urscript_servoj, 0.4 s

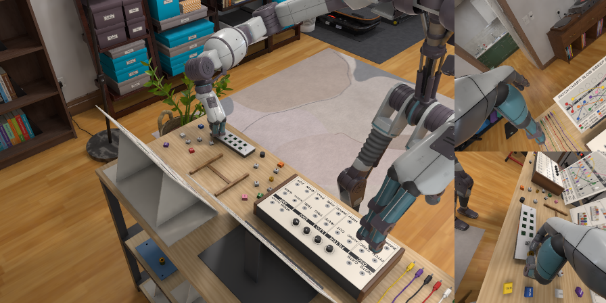R joints 52 55 -46 90 86 -74 -62, 634 -359 23, -3 -18 -98, 12 97 -19, 5, tips 24 39 134, 27 73 136, 9 54 93. L joints 99 64 -59 88 73 -80 20, 771 488 483, 0 0 -100, -100 0 0, 119, tips 22 14 152, 30 -130 154, 6 -130 154. Torso joints 533. Base. Camera 1186 668 936, -38 -65 -66, -86 52 -1
servoj([0.9019, 0.9518, -0.8006, 1.5640, 1.4936, -1.2922, -1.0868]) # right
rq_move(245) # right
set_thumb([0.024, 0.039, 0.134]) # right
set_index([0.027, 0.073, 0.136]) # right
set_middle([0.009, 0.054, 0.093]) # right
servoj([1.7251, 1.1171, -1.0381, 1.5334, 1.2714, -1.4047, 0.3554]) # left
rq_move(0) # left
set_thumb([0.022, 0.014, 0.152]) # left
set_index([0.030, -0.130, 0.154]) # left
set_middle([0.006, -0.130, 0.154]) # left
set_torso([0.533])
set_base([0.000, 0.000, 0.0000])

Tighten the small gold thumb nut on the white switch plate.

servoj([0.8541, 0.9828, -0.7736, 1.6183, 1.4237, -1.1891, -0.8218]) # right
rq_move(255) # right
set_thumb([0.025, 0.044, 0.131]) # right
set_index([0.028, 0.068, 0.133]) # right
set_middle([0.009, 0.054, 0.089]) # right
servoj([1.7256, 1.1173, -1.0380, 1.5351, 1.2711, -1.4056, 0.3566]) # left
set_base([0.000, 0.000, -0.0003])
